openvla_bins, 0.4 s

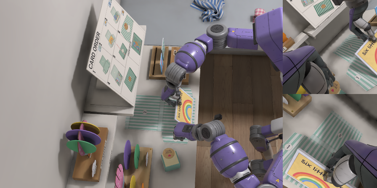R 167 43 1731, 58 48 66, -81 22 54, 1, tips 15 38 124, 23 54 125, 6 54 125, -10 43 56. L 173 179 1563, 1 50 87, 89 39 -23, 0, tips 21 -44 80, 18 -48 125, 6 -43 74, -10 -40 66. Base. Camera 1596, -9 -53 -84

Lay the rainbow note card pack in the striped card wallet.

120 127 128 128 128 128 6 127 113 134 130 135 131 129 136 132 128 128 128 128 128 128 128 128 128 0 128 128 128 128 128 128 128 128 128 128 128 128 128 128 128
